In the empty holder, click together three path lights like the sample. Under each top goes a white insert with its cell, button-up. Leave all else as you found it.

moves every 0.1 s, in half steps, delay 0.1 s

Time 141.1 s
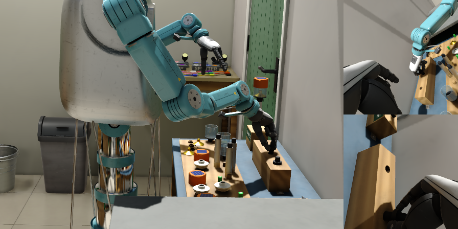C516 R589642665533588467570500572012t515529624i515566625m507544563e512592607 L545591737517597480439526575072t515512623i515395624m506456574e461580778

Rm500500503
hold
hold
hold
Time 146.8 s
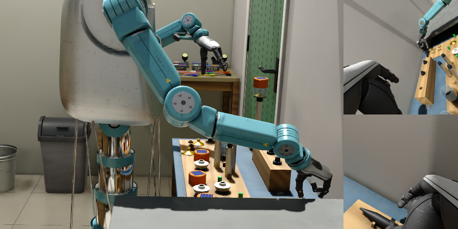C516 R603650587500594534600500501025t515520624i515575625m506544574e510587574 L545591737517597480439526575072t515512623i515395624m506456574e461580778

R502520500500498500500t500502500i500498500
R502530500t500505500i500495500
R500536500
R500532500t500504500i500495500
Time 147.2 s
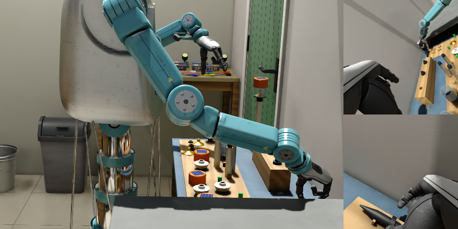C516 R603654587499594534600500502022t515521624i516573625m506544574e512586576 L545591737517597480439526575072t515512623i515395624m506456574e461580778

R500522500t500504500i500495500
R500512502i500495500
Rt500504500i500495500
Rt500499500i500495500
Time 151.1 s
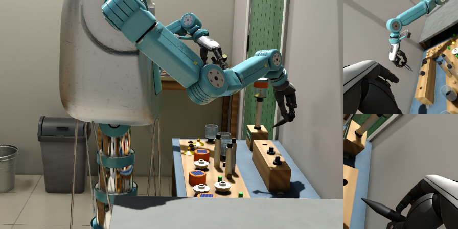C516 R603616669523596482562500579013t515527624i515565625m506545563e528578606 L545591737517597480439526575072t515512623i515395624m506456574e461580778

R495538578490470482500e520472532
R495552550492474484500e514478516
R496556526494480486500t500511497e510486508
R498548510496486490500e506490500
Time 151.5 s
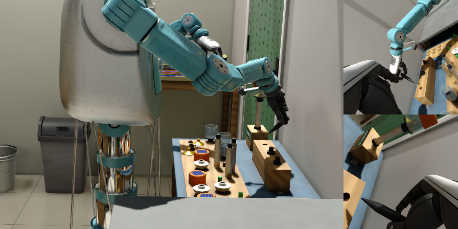C516 R602624684539590481544500590013t515527624i515565625m506545563e531573614 L545591737517597480439526575072t515512623i515395624m506456574e461580778

R500534502498490494500e506494498
R500518500e502498496
Re500500498
hold
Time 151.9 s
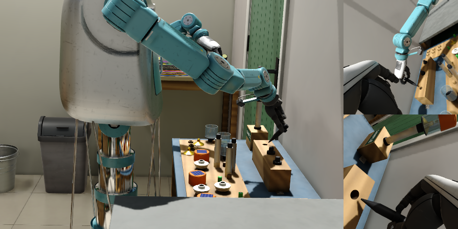C516 R602630685543588482539500592013t514527624i515565625m506545563e532571614 L545591737517597480439526575072t515512623i515395624m506456574e461580778

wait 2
R490508502e500498498
R480518506e502498496
R474520510e502500496
R470518512e500502496
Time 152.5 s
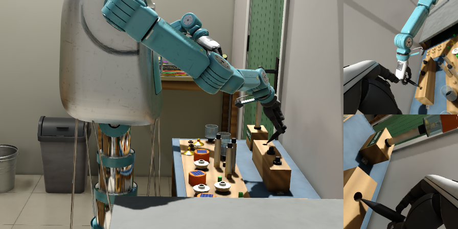C516 R600632685543588482539500592013t514527624i515565625m506545563e532571613 L545591737517597480439526575072t515512623i515395624m506456574e461580778

R468510512e498504494
R466504514
R464508514
R468516512
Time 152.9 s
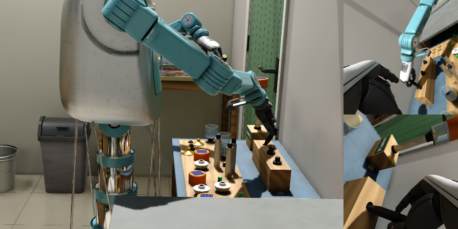C516 R594634688543588482539500592013t514527624i515565625m506545563e532572612 L545591737517597480439526575072t515512623i515395624m506456574e461580778

R480528508
R488536506
R494534502
R498530500
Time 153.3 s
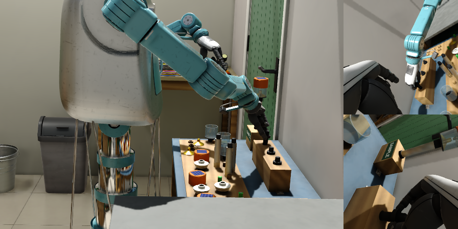C516 R589640690543588482539500592013t514527624i515565625m506545563e529576614 L545591737517597480439526575072t515512623i515395624m506456574e461580778

R500518498
R500506500
hold
hold
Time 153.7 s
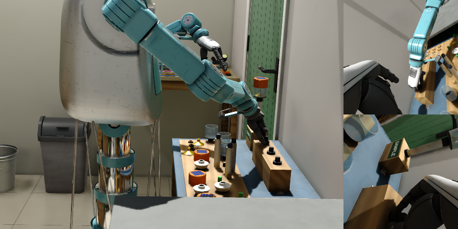C516 R589644690543588482539500592013t514527624i515565625m506545563e528577615 L545591737517597480439526575072t515512623i515395624m506456574e461580778

hold
hold
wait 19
R500502500t501509498i502490497
R500504500t501504499i501496499
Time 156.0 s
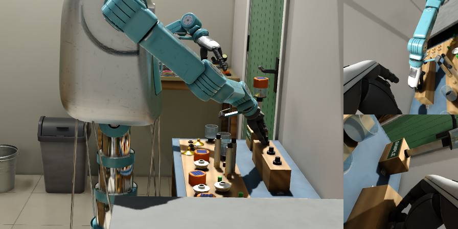C516 R589644690543588482539500592013t514527624i515565625m506545563e528577615 L545591737517597480439526575072t515512623i515395624m506456574e461580778

Rt500499500i500501500
Rt500499500
Rt500499500i500502500
Rt500498500i500503500
Rt500496500i500506500
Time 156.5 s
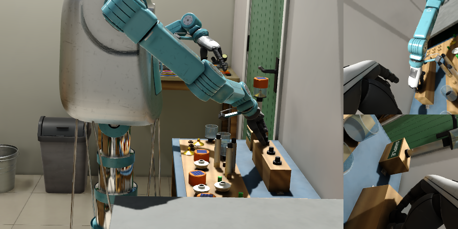C516 R588644690543588482539500592016t514525624i515566625m506545563e528577616 L545591737517597480439526575072t515512623i515395624m506456574e461580778

R500494500t500493500i500510500m500499505
R500480500t501495500i500510500m500498507
R500464494500502502500i500504500m500499509
R494452482502508504500t501500500
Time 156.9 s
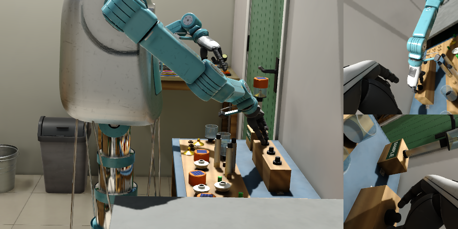C516 R588641690543588482539500592025t515519624i515576625m506543568e528577615 L545591737517597480439526575072t515512623i515395624m506456574e461580778

R488444468504514508500t500502500i500499500m500501505
R481442452508522514500t500506500i500496500m500500502e511492438
R475444442510528518500t500501500i500498500m500500502
R467450438510530518500t500501500i500498500
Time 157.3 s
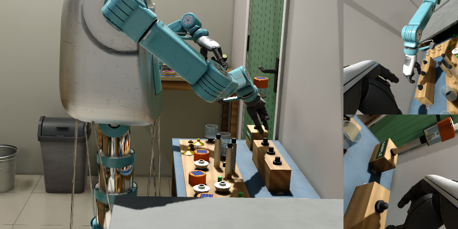C516 R585630682534592481550500587022t515522624i515574625m506543574e531575605 L545591737517597480439526575072t515512623i515395624m506456574e461580778

R461458438512530518500t500498500i500499500
R453470439514530518500
R445484441514530516500
R437496443514530516500
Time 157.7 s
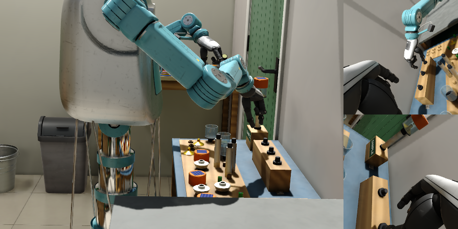C516 R575622669518597485568499574022t515521624i515573625m506543574e528577591 L545591737517597480439526575072t515512623i515395624m506456574e461580778

R433504445514530514500
R431508447514530514500e453520443
R435512453514528512500e453518447
R446516461514524510500
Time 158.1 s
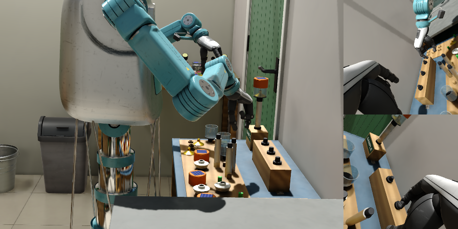C516 R560622657505600493582500557022t515521624i515573625m506543574e519582578 L545591737517597480439526575072t515512623i515395624m506456574e461580778

R462520474510518508500
R480524486506512504500
R494522496504506502500
hold
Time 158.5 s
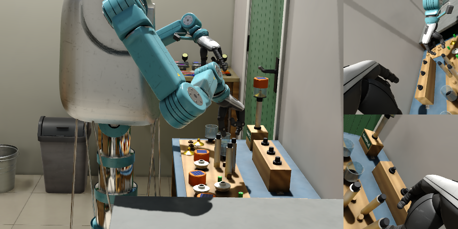C516 R553627653500600500588500547022t515521624i515573625m506543574e510585571 L545591737517597480439526575072t515512623i515395624m506456574e461580778

hold
R500500500
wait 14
R500508500
R502518500
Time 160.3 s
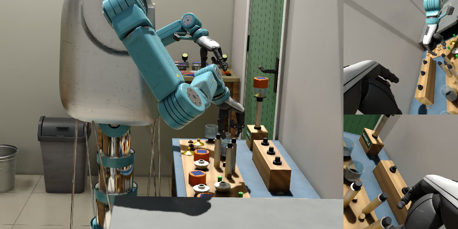C516 R553628653500600500589500546022t515521624i515573625m506543574e510586571 L545591737517597480439526575072t515512623i515395624m506456574e461580778

R502528500
R500534500t500502500i500497500
R498536500t500504500i500495500
R500536500i500495500
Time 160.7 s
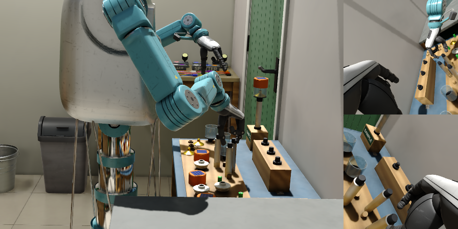C516 R553634653500600500589500546021t515522624i515572625m506543574e508587572 L545591737517597480439526575072t515512623i515395624m506456574e461580778

R500528500t500504500i500495500
R500520500t500503500i500495500
R500510500t500503500i500495500
Rt500503500i500495500
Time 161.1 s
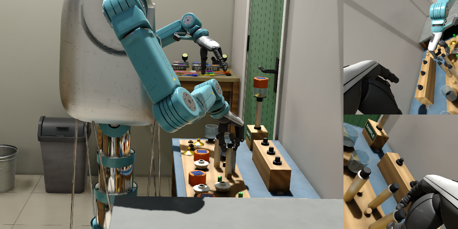C516 R554640653500600500589500546014t515526624i515566626m506543574e506588572 L545591737517597480439526575072t515512623i515395624m506456574e461580778

Rt500503500i500495500
Rt500503500i500495500
Rt500499500i500498499
Rt500505499i501494498m500500499
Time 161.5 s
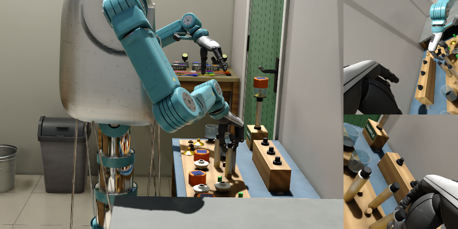C516 R553640653500600500589500546010t515528624i515562626m506543574e506588572 L545591737517597480439526575072t515512623i515395624m506456574e461580778

Rt501510497i502490496m500500497
Rt501514496i502488496
Rm500500497
Rm500500497
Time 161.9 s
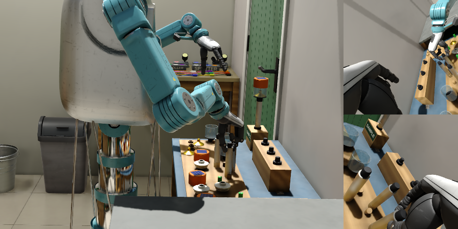C516 R554640653500600500589500546008t515529624i516560625m506544572e506588572 L545591737517597480439526575072t515512623i515395624m506456574e461580778

Rm500500497
Rm500500497
Rm500500497
hold
Rm500500497
hold
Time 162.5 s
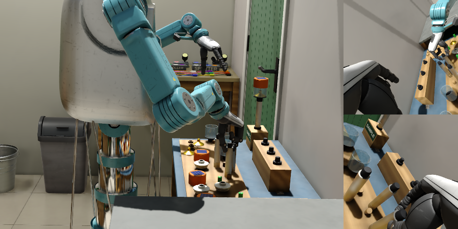C516 R554640653500600500589500546008t515529624i516560625m507544567e506588572 L545591737517597480439526575072t515512623i515395624m506456574e461580778

R500492500m500500497
R500478500
R510464496
R528456490500502500500m500501498e526478492
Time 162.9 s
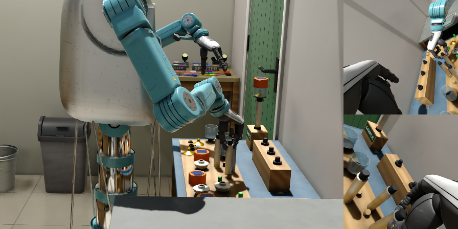C516 R554637653500600500589500547008t515529624i516560625m507544564e507588572 L545591737517597480439526575072t515512623i515395624m506456574e461580778

R552452485
R574450479500504500500
R584450475500504500500
R586448473500504500500
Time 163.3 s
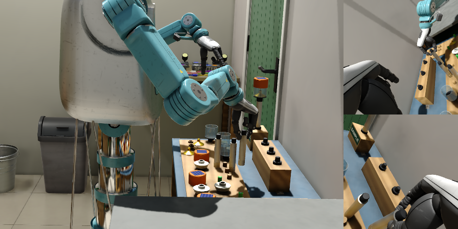C516 R566626649500600500590500544009t515529624i516560625m507545562e513583571 L545591737517597480439526575072t515512623i515395624m506456574e461580778

R584444471500504500500
R580440473500504500500
R570452475500504500500
R558472479500504500500
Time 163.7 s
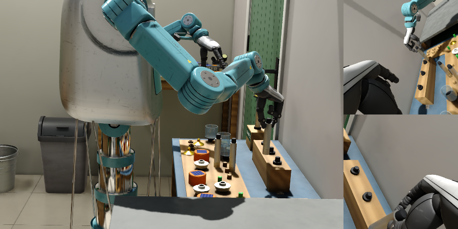C516 R584614643500600500591500542009t515529624i516560625m507545562e522575571 L545591737517597480439526575072t515512623i515395624m506456574e461580778

R538496486
R516514494500502498500
R504518498
hold
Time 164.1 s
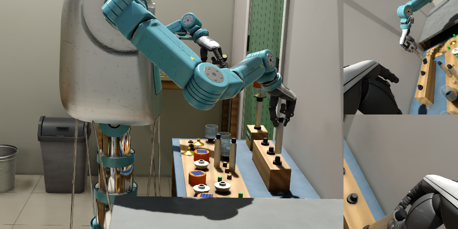C516 R590614641500600500591500540009t515529624i516560625m507545562e524572572 L545591737517597480439526575072t515512623i515395624m506456574e461580778

hold
hold
hold
R500506500
R500512500
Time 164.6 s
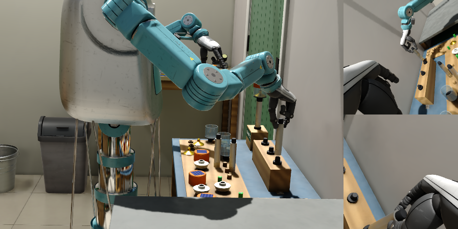C516 R590615641501600500591499540009t515529624i516560625m507545562e524573572 L545591737517597480439526575072t515512623i515395624m506456574e461580778

R502514500
R502512500
R500510500
R500510500t502512497
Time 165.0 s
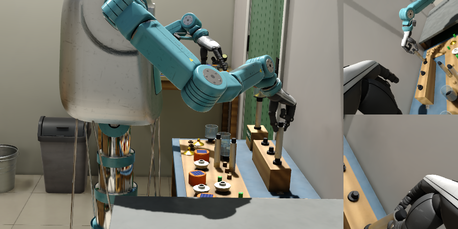C516 R591618641500600500591499540009t515529624i516560625m507545562e524574573 L545591737517597480439526575072t515512623i515395624m506456574e461580778

R500506500
hold
hold
R500506500
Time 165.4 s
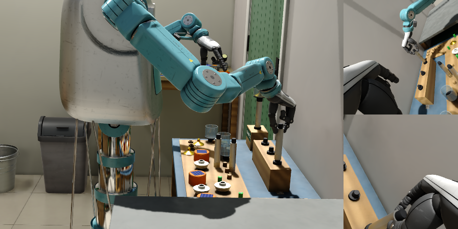C516 R591619641501600500591499540009t516529624i516560625m507545562e523574573 L545591737517597480439526575072t515512623i515395624m506456574e461580778

R500514500t502520494i503482494m500500501e500500498
R498518500t503527490i504475489
R498520496
R496526496t503527490i504473488
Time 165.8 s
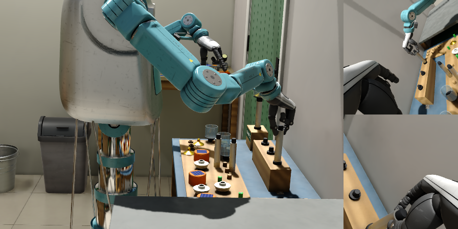C516 R591621641501600501591499540007t516530624i518560625m507545563e523574573 L545591737517597480439526575072t515512623i515395624m506456574e461580778

R496530496
R498528496t504523491
R498528488t501518493i503483492
R498528486m500500501
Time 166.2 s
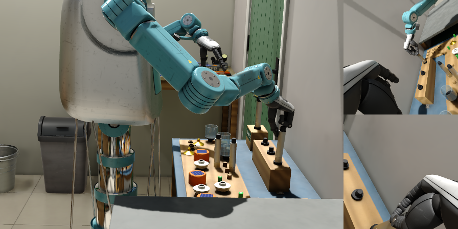C516 R590623642502600501591498541000t517539621i518549622m507545561e522576573 L545591737517597480439526575072t515512623i515395624m506456574e461580778

Rt501519492i503483491
Rt501521491i504482490
hold
hold
Ri504481490
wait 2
R498518486t501522491
R500512486t501521492i504481490
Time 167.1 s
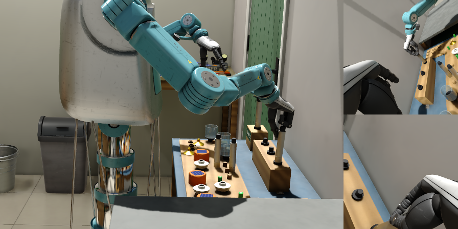C516 R590623642502600501591498541000t517539622i517548623m507546560e522576573 L545591737517597480439526575072t515512623i515395624m506456574e461580778

R502506488t500512496i502490495m500498504
R502502488t498495501i499508501m500497506
R502500490t498483502i498519502m500497509
R504500490t498482502i498520502m499499511
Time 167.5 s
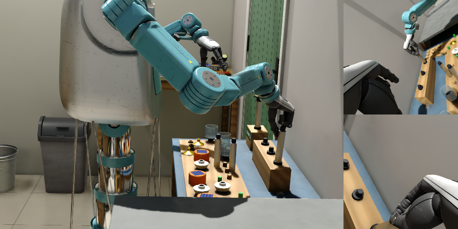C516 R590623642501600501591499541000t517539623i517550623m507544563e523576573 L545591737517597480439526575072t515512623i515395624m506456574e461580778

Ri498520502m499501510
Rt500494500i499509500m499501508
Ri500503500
Ri500499500m500501506
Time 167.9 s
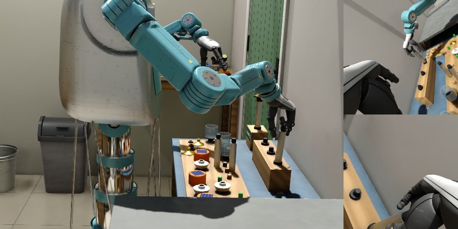C516 R591622641501600500591499540020t515522625i515573625m506543572e523575573 L545591737517597480439526575072t515512623i515395624m506456574e461580778

R500508498m500502506
R500504498
R500492498m500503506
R500476498
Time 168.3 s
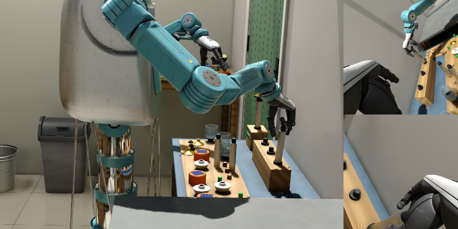C516 R591621641501600500591499540021t515522624i515572625m506543575e523575573 L545591737517597480439526575072t515512623i515395624m506456574e461580778

R500452498m500501501
R490442504m500499497
R472450516500498500500
R450472529500494500500t500499500i500501500
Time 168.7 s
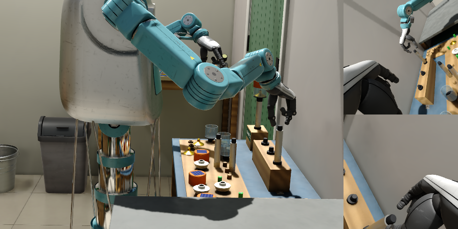C516 R589612641501600500591499541021t515522624i515572625m506544577e524572572 L545591737517597480439526575072t515512623i515395624m506456574e461580778

R430496539500492500500m500499498e492510502
R419518547500492502500e488520508
R419530551500492502500e484528516
R425538553500492502500
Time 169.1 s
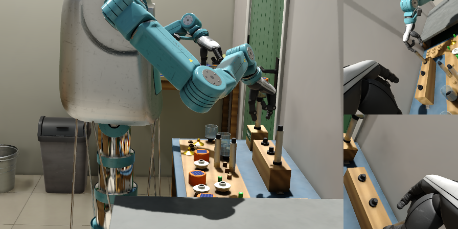C516 R574612650501600500589499545022t515521624i515572625m506543575e523574572 L545591737517597480439526575072t515512623i515395624m506456574e461580778

R435548553500492500500
R447554551500492500500
R459550546500494502500
R472540534500496502500
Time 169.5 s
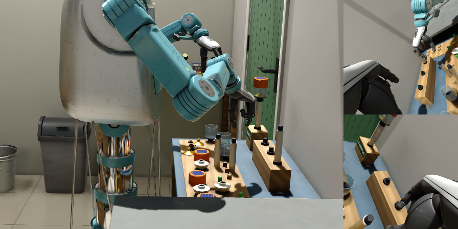C516 R561622661500600500586500551022t515521624i515573626m506543575e519582578 L545591737517597480439526575072t515512623i515395624m506456574e461580778

R484530520
R492522510500498500500
R498510504
hold
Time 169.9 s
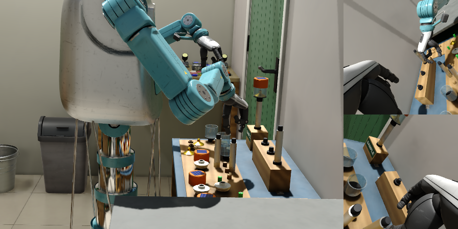C516 R558628665500600500585500552022t515521624i515573626m506543575e517585582 L545591737517597480439526575072t515512623i515395624m506456574e461580778

hold
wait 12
R500510500
R500518500
R500528500
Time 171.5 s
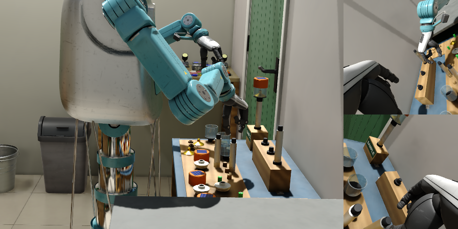C516 R558628665500600500585500552022t515521624i515573626m506543575e516586582 L545591737517597480439526575072t515512623i515395624m506456574e461580778

R500534500t500503500i500497500
R500538500t500505500i500495500
R500536500t500505500i500495500e494504502
R500528500t500504500i500495500e498502500
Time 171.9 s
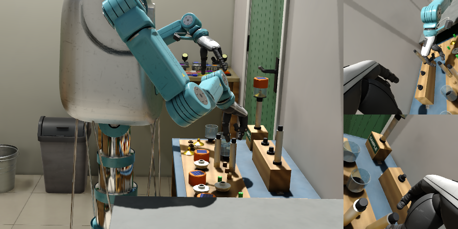C516 R558635665500600500585500552019t515523624i515570626m506543574e514587582 L545591737517597480439526575072t515512623i515395624m506456574e461580778

R500518500t500504500i500495500
R500510500t500504500i500495500
Rt500504500i500494500
Rt500504500i500494500
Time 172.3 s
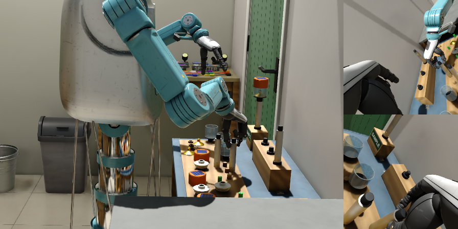C516 R558640665500600500585500552011t515528624i516565626m506543574e514588583 L545591737517597480439526575072t515512623i515395624m506456574e461580778

Rt500501500i500498500
Rt500506498i501494498m500500499
Rt501511497i502490496m500500497
Rt501514496i502487495
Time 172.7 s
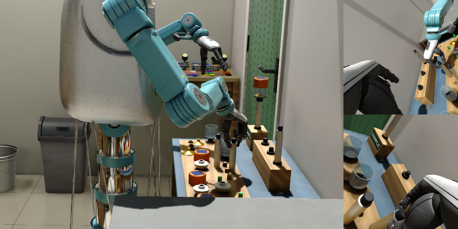C516 R558640665500600500585500552009t515529625i515562626m506543574e514588583 L545591737517597480439526575072t515512623i515395624m506456574e461580778

Rt501513496i502488496m500500497
Rt501514496i501488496m500500497
Rm500500497
Rm500500497
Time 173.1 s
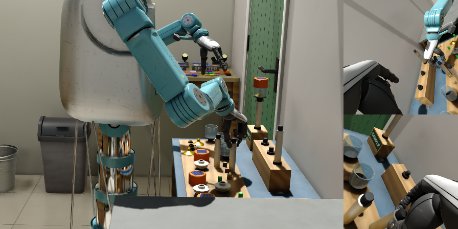C516 R558640665500600500585500552007t515530624i516561625m506543571e514588583 L545591737517597480439526575072t515512623i515395624m506456574e461580778

hold
Ri502488496m500500497
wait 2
Rm500500497
R500496500
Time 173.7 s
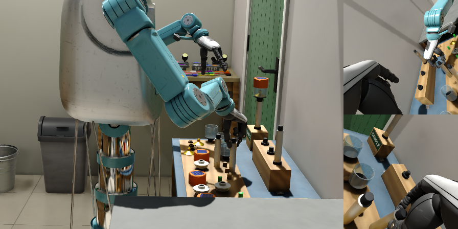C516 R558640665500600500585500552007t515530624i516561625m507544566e514588583 L545591737517597480439526575072t515512623i515395624m506456574e461580778

R500484500
R502468500m500501498
R510452500
R524440498
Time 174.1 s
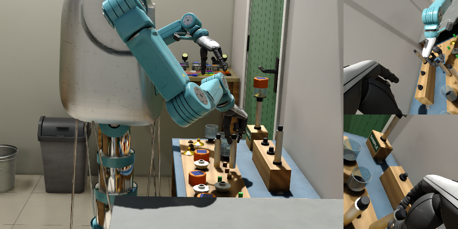C516 R558635665500600500585500552008t515530624i516561625m507544563e514587582 L545591737517597480439526575072t515512623i515395624m506456574e461580778

R542432499
R558432499
R570436499
R578444499
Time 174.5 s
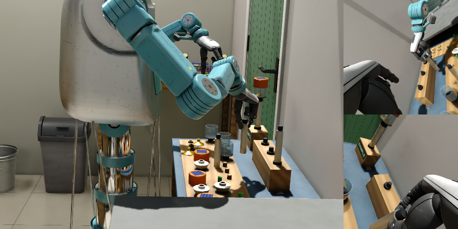C516 R568621665500600500585500552008t515530624i516561625m507545562e521582583 L545591737517597480439526575072t515512623i515395624m506456574e461580778

R584454501e544458521
R580466501
R568484499
R548500499
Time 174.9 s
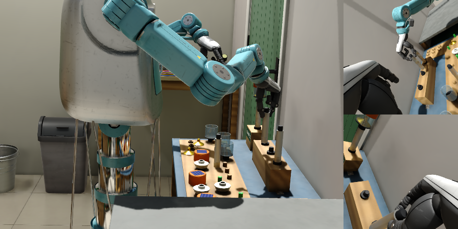C516 R585612665499600500585501552008t515530624i515561625m507545562e530573587 L545591737517597480439526575072t515512623i515395624m506456574e461580778

R524514500
R508518500
R500514500500502500500
hold
